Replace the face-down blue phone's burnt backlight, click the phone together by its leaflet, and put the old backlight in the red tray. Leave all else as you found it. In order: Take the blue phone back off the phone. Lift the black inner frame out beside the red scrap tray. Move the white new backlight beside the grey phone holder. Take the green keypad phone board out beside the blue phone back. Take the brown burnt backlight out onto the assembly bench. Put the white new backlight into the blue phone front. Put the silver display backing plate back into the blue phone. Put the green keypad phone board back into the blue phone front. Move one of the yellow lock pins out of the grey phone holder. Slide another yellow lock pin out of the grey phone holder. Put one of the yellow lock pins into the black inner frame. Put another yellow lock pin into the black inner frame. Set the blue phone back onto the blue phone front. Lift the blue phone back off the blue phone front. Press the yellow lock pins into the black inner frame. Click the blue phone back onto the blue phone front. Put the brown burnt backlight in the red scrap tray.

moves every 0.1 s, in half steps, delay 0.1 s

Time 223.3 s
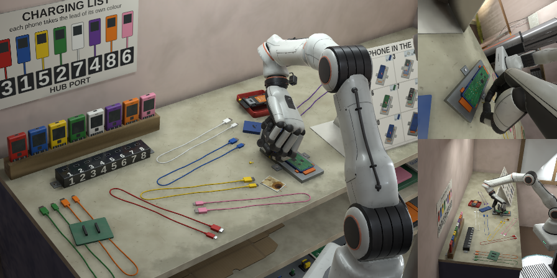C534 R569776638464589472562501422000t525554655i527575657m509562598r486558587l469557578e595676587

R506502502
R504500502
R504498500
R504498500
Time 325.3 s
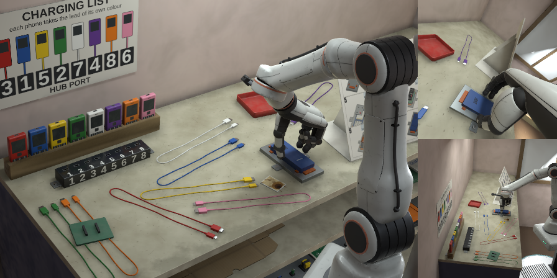C534 R585769643501600501581498558058t521526676i534605678m509606678r486559590l469555583e602649543

Rt500501500r500499502
R502498500
R502496500
R500494498r500499501
R500496498
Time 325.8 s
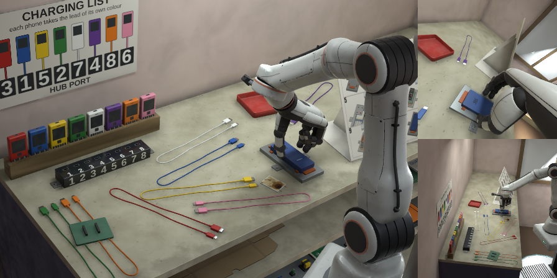C534 R585769643501600501581498558058t521527676i534606678m509606678r486558593l470555584e603649543

hold
R500508500502498500500
R500516498502494498500
R500518496502494498500
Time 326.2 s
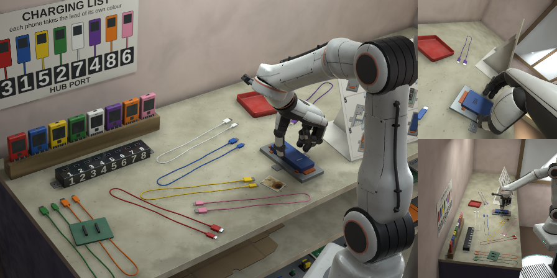C534 R585769643501600502581498559058t521527676i534606678m509606678r486557594l470555584e603649543

R500516496502494498500
R500510498
hold
hold
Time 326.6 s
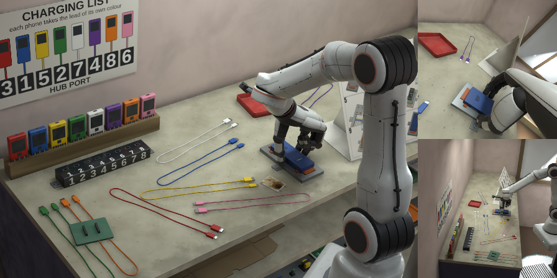C534 R585773642503600502578496562058t521527676i534606678m509606678r486557594l470555584e602649544

hold
Rt500504500i500495500m500495500
hold
Rt500504500i500495500m500495500
Rt500504500i500501500m499500500
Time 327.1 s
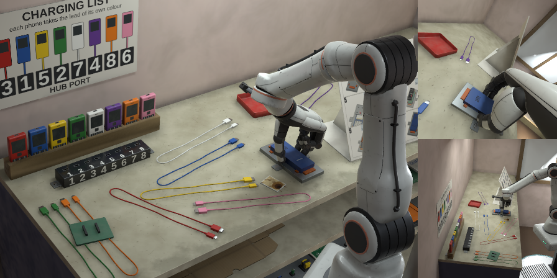C534 R585773643503600502578496562052t521529676i534602678m509602678r486557594l470555584e602649544

Ri500501500m500501500
Rt500505500
Rt500505500
Rt500505500m500499500
Rt500506500
hold
Rt500507500
Rt500508499
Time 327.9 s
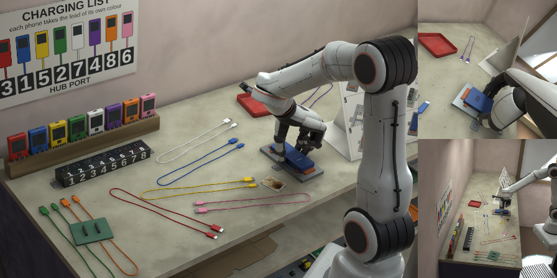C534 R584772642502600502578497562051t521532678i534604678m509604678r486557594l470555584e602649544

Rt500509499
Rt500509499
Rt501510498i499496499m500496499
Rt502522494i499488497m499488496r500501497l500501497
Rt503536489i498482496m499482494r500500496l501500496
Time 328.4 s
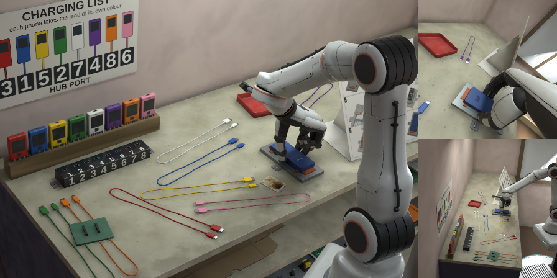C534 R584772642502600502578497562049t521534678i534604678m509604678r486557594l470555584e602649544

Rt504541486i498480495m499480493r500500496l501501496
Rr500500496l501501496
Ri498481496r500500496
Rt504539487r500501496l500501497
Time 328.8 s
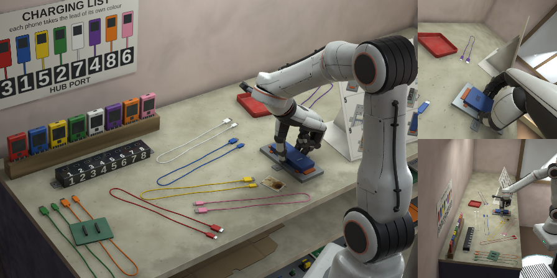C534 R584773642502600502578497562046t521536677i534602678m509602678r486557588l470556579e602649544

Rr500501496l500501497
hold
Rr499501496l500501497
hold
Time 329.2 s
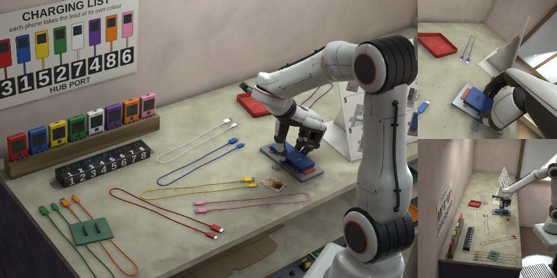C534 R584773642502600502578497562046t521536677i534602678m509602678r486558584l470558576e602649544

hold
R502498500r500502498l500501498
R502496500
R502492500
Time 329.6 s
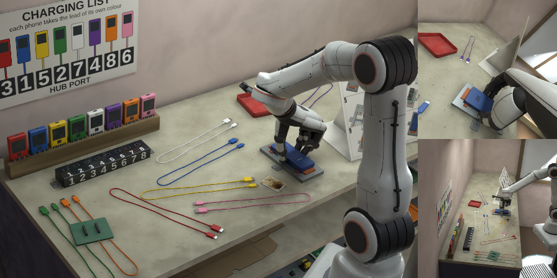C534 R584773642502600502578497562046t521536677i534602678m509602678r486560580l469559572e602649544

R502490500
R502488500
R502484500
R502482502
R502480502
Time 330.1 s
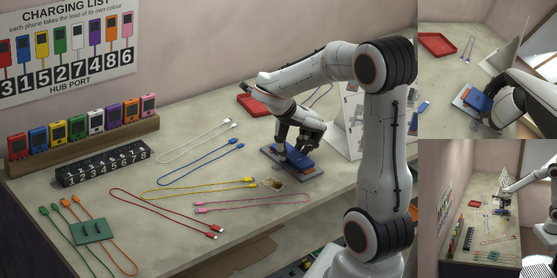C534 R585772642503600502578497562046t521536677i534603678m509603678r486560580l469559572e602649543

R502482500
R500492500
R500494500
R500494498
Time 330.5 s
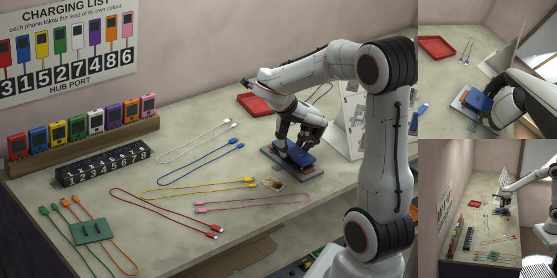C534 R585769643503600502578496562046t521536677i534602678m509602678r486560579l469559572e603649542

hold
hold
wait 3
Rt502539487i498480495m500481494r500501500
hold
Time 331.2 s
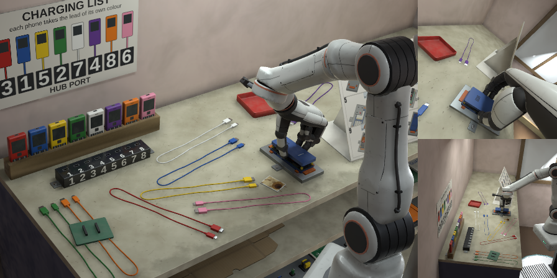C534 R585769642503600502578496562046t521536677i534602678m509602678r486560579l469559572e603649542

hold
hold
hold
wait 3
R518498503
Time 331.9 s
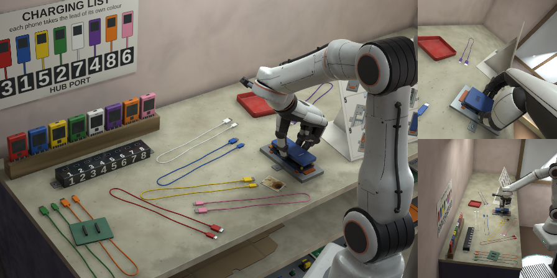C534 R585769642503600502578496562046t520536677i534602678m510603678r486561579l469559572e603649542

R537498507t505539487
R541496507
R534496506
R520498503
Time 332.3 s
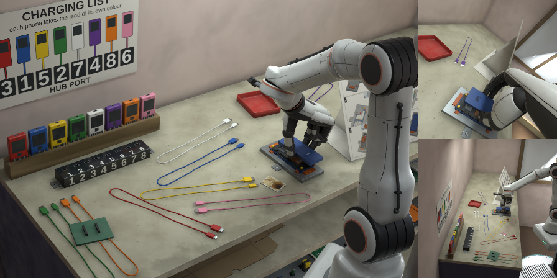C534 R591768644503600502578497562046t520536677i534602678m510603678r486561579l469559572e605648541

hold
hold
hold
hold
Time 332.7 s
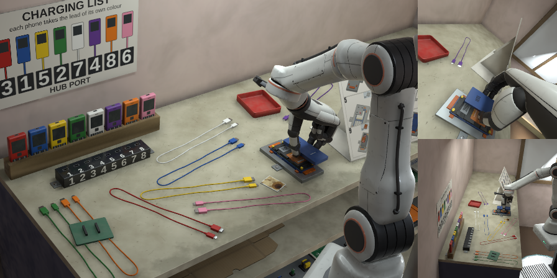C534 R593768644503600502578496562046t520536677i534602678m510603678r486561579l469559572e606648540

R500504500
R502508500
R502512498
R502516498
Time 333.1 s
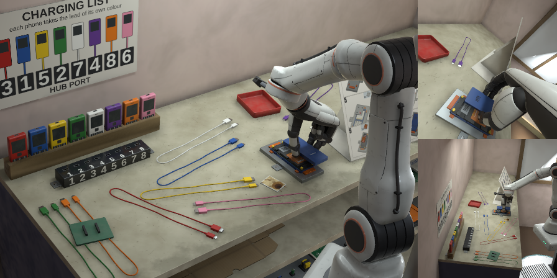C534 R593769644502600502578497562046t520536677i534602678m510603678r486561579l469559572e605648541

R502522498
R502526498
hold
R502526496
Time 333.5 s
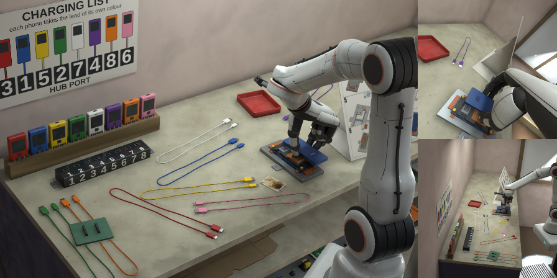C534 R593769645501600502578498562045t519536676i534602678m510603678r486561579l469559572e606648541

R502526496
hold
hold
R502518496
R502510496
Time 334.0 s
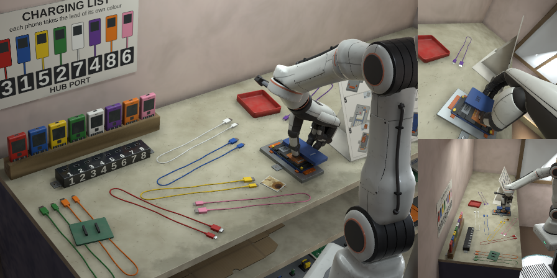C534 R593769645500600502578499562045t519536676i534602678m510603678r486561579l469559572e606648541

R502502496
R500494498
R493492509
R484494521
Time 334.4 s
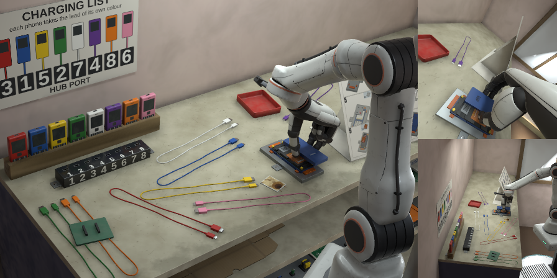C534 R593769644502600502579497562045t520536677i534602678m510603678r486561579l469559572e606648540

R476500530
R472500534
R476498530
R484500523
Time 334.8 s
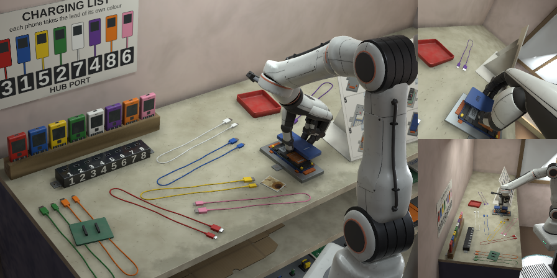C534 R588768650503600502578496562045t520536677i534602678m510603678r486561579l469559572e602650546

R491504513
R498510502
R502510498
R502516498
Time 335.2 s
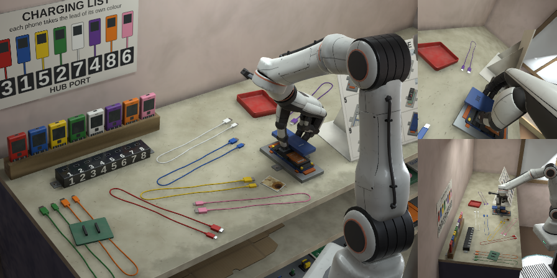C534 R586769654503600502578496562045t520536676i534602678m510603678r486561579l469559572e600651550

R502520498
R502524496
R502524496
hold
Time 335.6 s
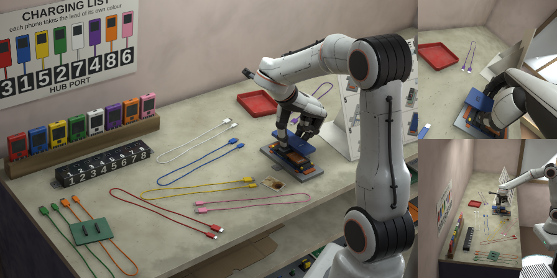C534 R586769654501600502578498562045t519536676i534602678m510603678r486561579l469559572e601651550

R502524496
hold
hold
R502518496
R502512496
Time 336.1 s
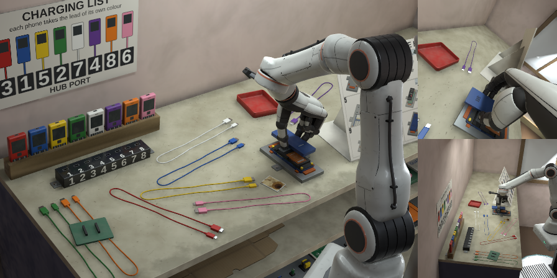C534 R586769654500600502578498562045t519536676i534602678m510603678r486561579l469559572e601651550

R502502496
R498494496
R484492501
R471494508
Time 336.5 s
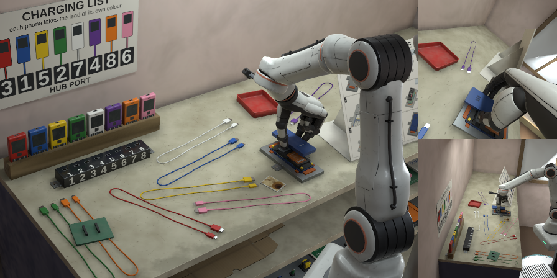C534 R586769654502600502578497562045t520536676i534602678m510603678r486561579l469559572e601651549

R465498511
R469502508
R482504503
R494510500
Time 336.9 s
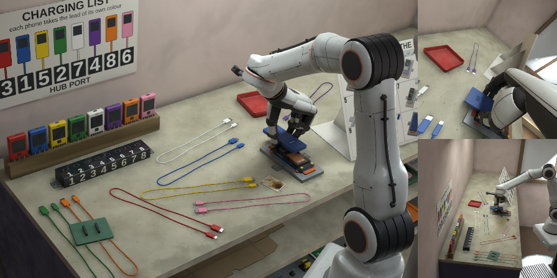C534 R579768656503600502579496562045t520536676i534602678m510603678r486561579l469559572e597652552

R500512498
R502512498
R502518498
R502522498
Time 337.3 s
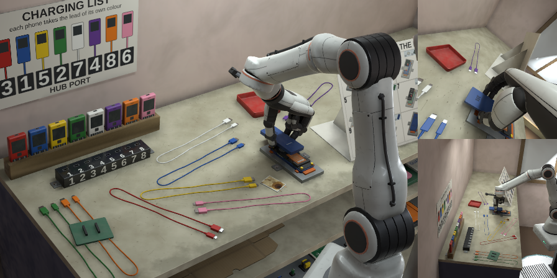C534 R578770656503600503578496562045t520536676i534602678m510603678r486561579l469559572e597653553

hold
hold
hold
hold
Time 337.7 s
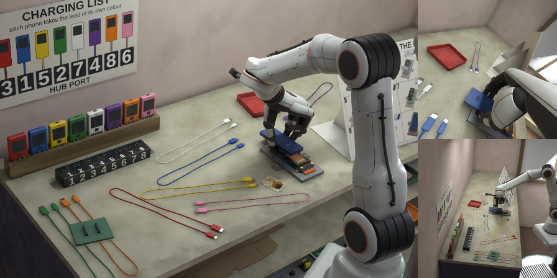C534 R577771656502600502578497562043t520538676i534602678m510603678r486561580l469559572e597653554

hold
hold
hold
hold
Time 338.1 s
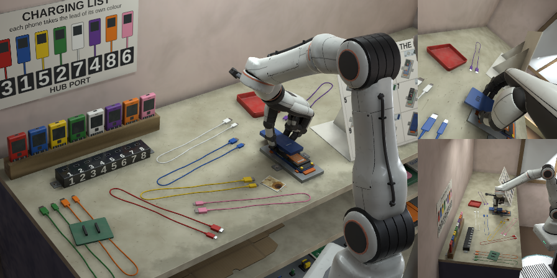C534 R577771656502600502578497562044t520538676i534602678m510603678r486561580l469559572e597653554

hold
hold
hold
hold
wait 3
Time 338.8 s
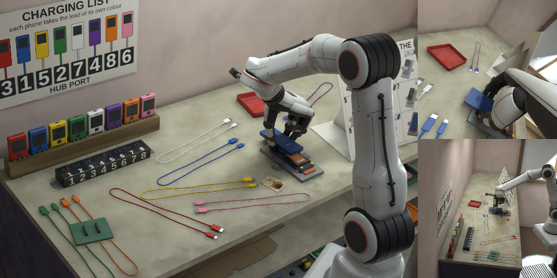C534 R577771656502600502578497562044t520538676i534602678m510603678r486561580l469559572e597653554

hold
hold
hold
hold
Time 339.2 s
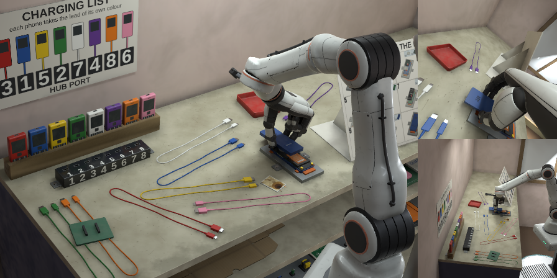C534 R577771656502600502578497562044t520538676i534602678m510603678r486561580l469559572e597653554

hold
hold
R504506496
R504500496
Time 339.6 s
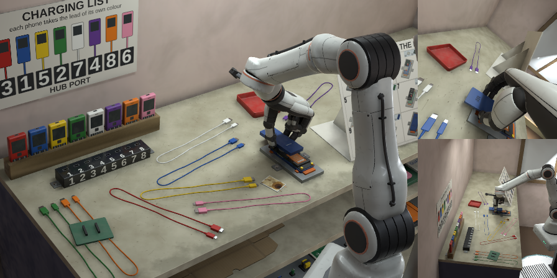C534 R578771656502600502578497562044t520537676i534602678m510603678r486561579l469560572e597653554

hold
R502500498
hold
hold
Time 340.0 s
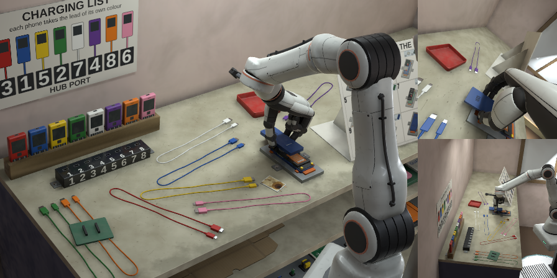C534 R578770656502600502578497562044t521537676i534602678m510603678r486561579l469559572e597653553

hold
hold
R502498498
R502494498
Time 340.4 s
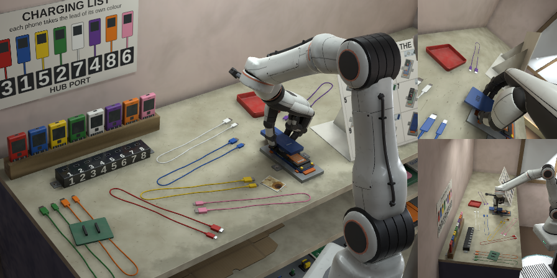C534 R578770656503600502578496562045t521536676i534602678m510603678r486561579l469559572e597653553

hold
Rt503539487i498481496m499481494
hold
hold
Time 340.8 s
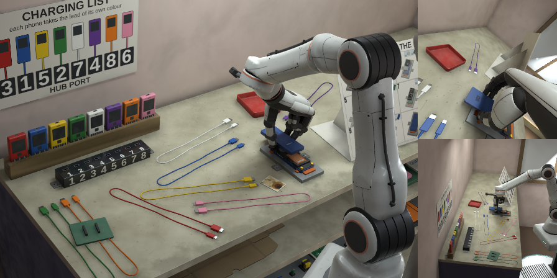C534 R578770656503600502578496562045t520536676i534603678m510603678r486561579l469559572e597653553

R500492498
R500486498
hold
hold
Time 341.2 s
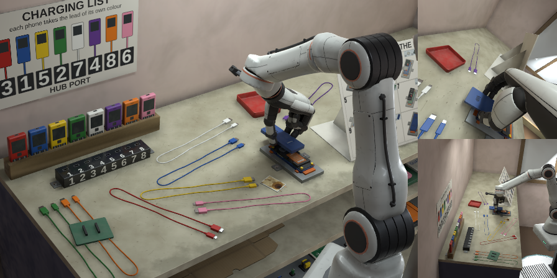C534 R578768656503600503578496562045t520536676i534603678m510603678r486561579l469559572e597652552

hold
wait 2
R498496498499500486500
R494496498496500474500
R492502499497500482500
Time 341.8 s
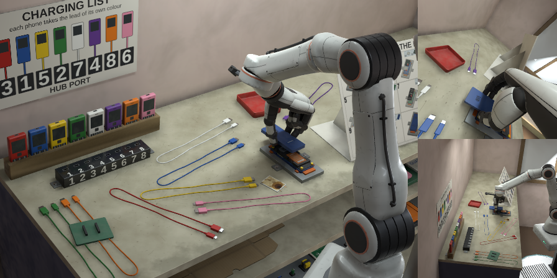C534 R578768656507600502578493562045t520536676i534603678m510603678r486561579l469559572e596653553

R498510498500500494500
R502514500
R502514500
R502518498
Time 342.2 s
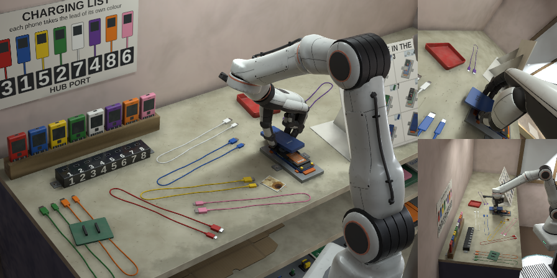C534 R577769656515599501577488562045t519537676i534603678m510604678r486561579l469559572e593655556

R504522498
R504522496500502498500
hold
hold
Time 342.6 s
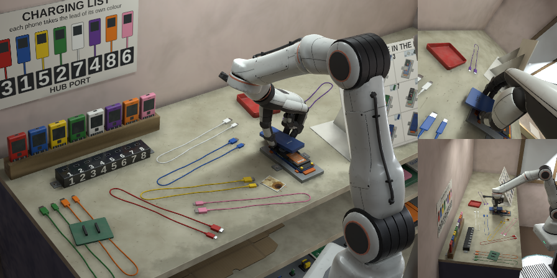C534 R577769656514599501578489562045t517538676i534603678m510605679r486561579l469559572e592655557

hold
hold
hold
hold
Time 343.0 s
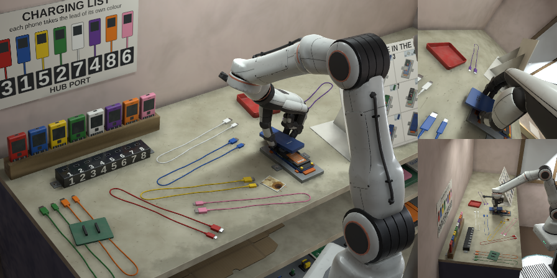C534 R577770656514599500578489562045t517538676i534603678m510605679r486561579l469560572e592655557

hold
hold
hold
hold
hold
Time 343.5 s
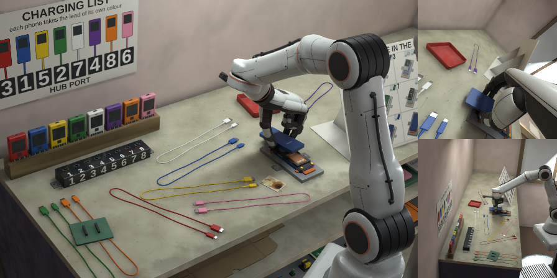C534 R577770656514599500578489562045t517538676i534603678m510605679r486561579l469559572e592655557

hold
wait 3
R506510496
R506502496
R504492498
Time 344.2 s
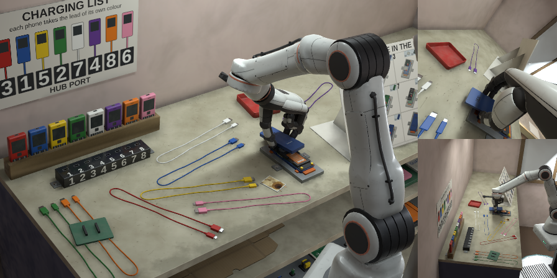C534 R577770656514599500578489562045t518537676i534603678m510605679r486561579l469559572e593655557

R500484498500500498500
R490484497494498506500
R478492496489500515500
R476498496487500517500
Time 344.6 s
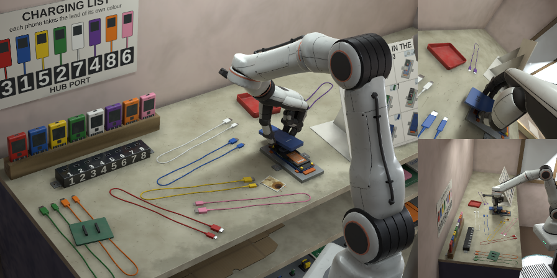C534 R575767655511599497578493562045t518537676i534603678m510605679r486561579l469559572e593655556

R476502496489500517500
R486506497493500511500
R498508498
R502512498
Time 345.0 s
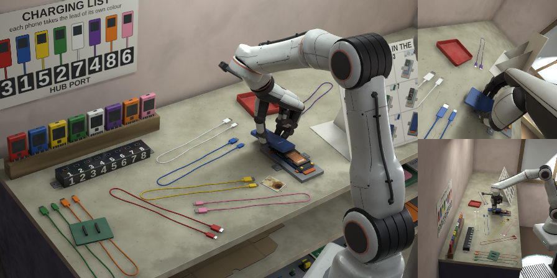C534 R571769654502599490578504562045t518537676i534603678m510605679r486561579l469559572e594655557

R502514498
R502520498
R502522498
R502522496t504539487m499483496
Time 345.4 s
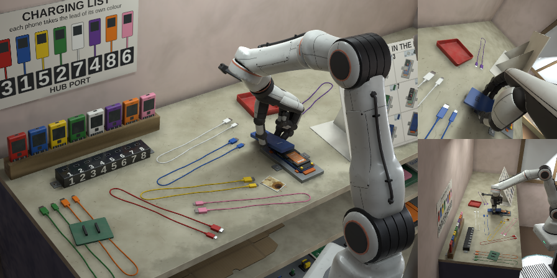C534 R571770655503600491578503562045t519536676i534602678m509602676r486561579l469559572e593655557

Rt506540487m499482496
hold
hold
hold
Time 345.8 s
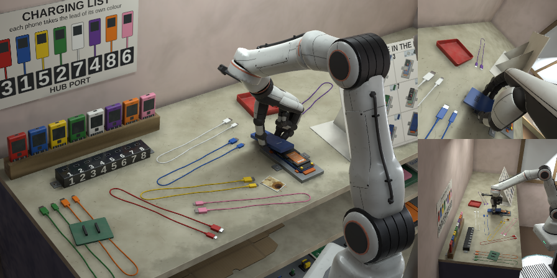C534 R571770655504600492578502562045t521535677i534602678m509602676r486561579l469559572e593656558

hold
hold
hold
hold
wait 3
